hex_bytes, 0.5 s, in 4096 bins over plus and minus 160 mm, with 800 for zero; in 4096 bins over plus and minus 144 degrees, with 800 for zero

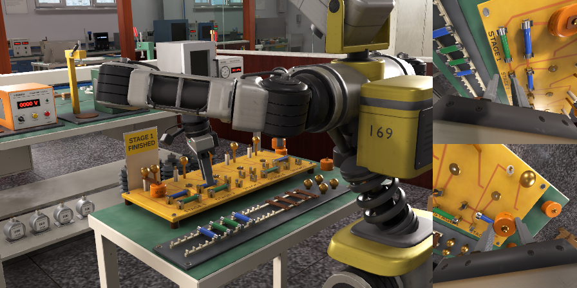R 194 392 1441, 0 100 0, 3 0 100, 43. L -36 393 1108, 17 98 5, -27 -1 96, 27. Base. Camera 483, -1 27 96, 100 3 0

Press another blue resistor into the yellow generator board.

D6A3DD7AC8038027EFB3791337481A8517FE9B6C02800800800
